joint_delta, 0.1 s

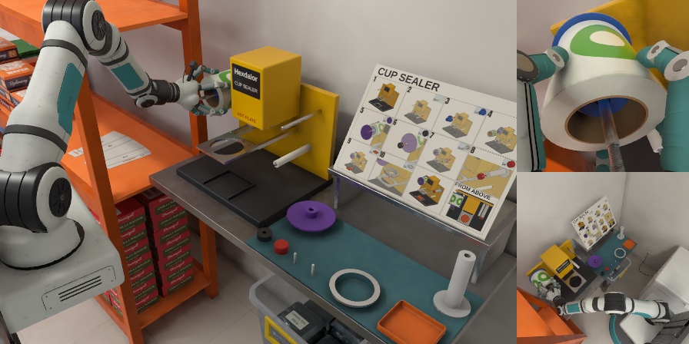R joints -47 46 90 -115 48 -58, 703 448 1051, 96 5 -26, -24 -32 -92, 117, tips 0 -66 147, 62 -20 147, 40 54 146, -39 54 147, -61 -20 147. Torso joints 704. Base. Camera 6 -747 1619, 50 68 -53, 81 -59 0

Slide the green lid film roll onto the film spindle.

R500500499500501501488i500501500m499499500r501499500l500500500 B500500500
